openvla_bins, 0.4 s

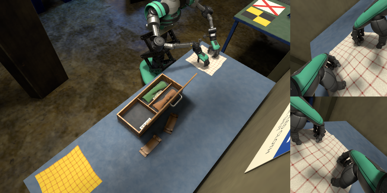R 530 -315 1730, 4 50 86, 89 38 -26, 56, tips 15 11 125, 21 78 126, 4 87 125, -13 77 122, -27 79 109. L 633 -404 1794, -10 62 78, -51 -70 50, 51, tips 15 -13 124, 21 -74 125, 4 -83 125, -13 -78 121, -28 -80 109. Base. Camera 2069, 2 -57 -82

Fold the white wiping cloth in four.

129 127 126 128 129 127 0 131 158 119 127 110 124 128 115 126 128 122 128 128 122 128 128 128 125 127 128 128 91 126 147 133 129 120 129 128 129 129 128 130 128 128 131 128 128 128 128
